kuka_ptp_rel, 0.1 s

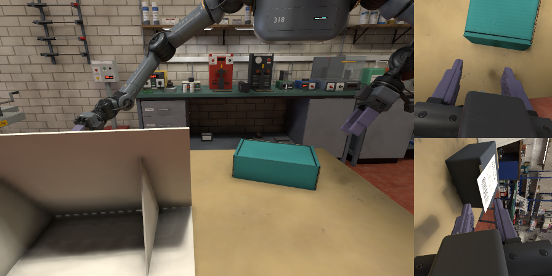R joints -11 63 -32 48 29 33 -10, 410 -733 93, 94 -1 -34, 34 6 94, 32. L joints 13 55 -37 131 -63 -26 31, 326 134 170, 19 -51 -84, -96 8 -26, 60. Torso joints 591. Base. Camera 970 -147 364, -91 -20 -36, -21 98 -1

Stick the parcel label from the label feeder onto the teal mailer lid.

R: PTP_REL {A1 3.42, A2 -2.07, A3 -0.23, A4 -3.67, A5 -1.22, A6 2.25, A7 -1.39}
R: GRIP(31.2)
L: PTP_REL {A1 0.00, A2 -0.11, A3 -0.07, A4 0.01, A5 0.01, A6 -0.10, A7 0.02}
